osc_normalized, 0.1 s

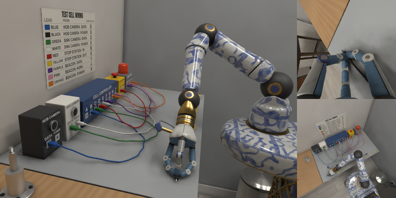R 364 375 14, -2 75 -67, 2 -67 -75, 3, tips 0 -7 142, 10 1 143, -11 2 143. Base. Camera 317 974 433, 23 -92 -32, -96 -26 7

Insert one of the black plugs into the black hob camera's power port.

[0.000, 0.001, 0.018, 0.000, 0.000, 0.000, 0.70, 0.000, 0.000, 0.000, 0.000, 0.000, 0.000, 0.000, 0.000, 0.000, 0.000, 0.000, 0.000]
